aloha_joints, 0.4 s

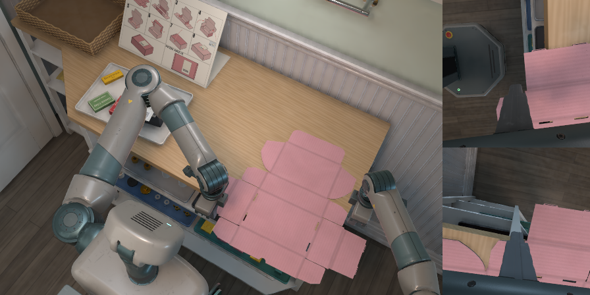R joints 101 58 -99 103 -84 89 -51, 591 -370 895, 1 1 -100, -100 -10 -1, 0. L joints 102 16 -93 134 -82 83 32, 367 15 898, 1 0 -100, 100 10 1, 0. Torso joints 598. Base. Camera -110 -291 2224, 45 27 -85, 54 -84 2
[1.778, 0.286, -1.627, 2.340, -1.437, 1.441, 0.566, 0.00, 1.764, 1.005, -1.727, 1.794, -1.472, 1.545, -0.889, 0.00, 0.598, 0.000, 0.000, 0.000]

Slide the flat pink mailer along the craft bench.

[1.736, 0.278, -1.666, 2.329, -1.499, 1.432, 0.565, 0.00, 1.753, 1.010, -1.767, 1.826, -1.491, 1.496, -0.865, 0.00, 0.598, 0.000, 0.000, 0.000]
